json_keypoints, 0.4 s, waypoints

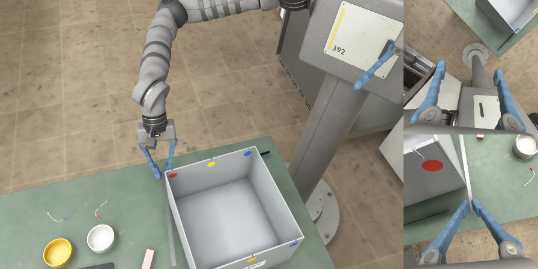R 597 -283 56, 27 30 -91, 74 -67 0, 6. L 316 125 402, 0 0 -100, -7 -100 0, 124. Camera 919 102 894, -48 -36 -80, -62 79 1
{"right": {"points": [564.3, -319.1, 165.3, 587.3, -274.6, 55.5, 606.6, -292.1, 55.5]}, "left": {"points": [316.3, 125.3, 522.2, 311.4, 53.2, 402.3, 321.0, 196.9, 402.0]}}

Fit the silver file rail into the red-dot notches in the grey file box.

{"right": {"points": [564.3, -319.9, 129.1, 586.7, -274.6, 19.4, 607.4, -293.5, 19.4]}, "left": {"points": [316.4, 125.2, 522.1, 311.6, 53.1, 402.3, 321.1, 196.8, 402.0]}}
